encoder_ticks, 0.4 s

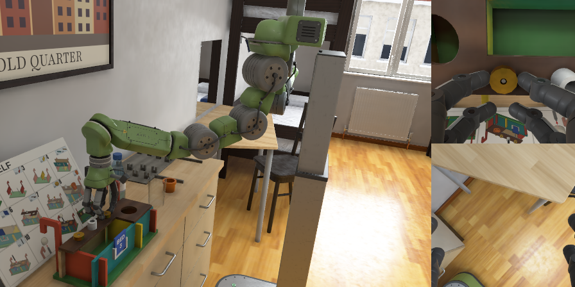R joints 91 -6 96 15 54 -107 81, 161 -721 225, 34 -28 -90, -71 -71 -5, 126, tips 18 -74 147, 18 74 147, -18 74 147, -18 -74 147. L joints 41 14 44 47 50 -134 -83, 464 527 113, -1 0 -100, 3 100 0, 26, tips 18 21 146, 18 -21 147, -18 -14 147, -18 14 147. Torso joints 758. Base. Camera -92 1393 686, 24 -92 -32, -96 -28 9
3082,1975,3143,2221,2667,832,2972,126,18,-74,147,18,74,147,-18,74,147,-18,-74,147,2510,2210,2550,2587,2613,520,1108,26,18,21,146,18,-21,147,-18,-14,147,-18,14,147,758,0,0,2048

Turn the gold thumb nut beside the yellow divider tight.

3082,1975,3143,2221,2667,832,2972,126,18,-74,147,18,74,147,-18,74,147,-18,-74,147,2510,2210,2550,2587,2612,520,1108,27,18,22,146,18,-20,147,-18,-5,147,-18,6,147,758,0,0,2048
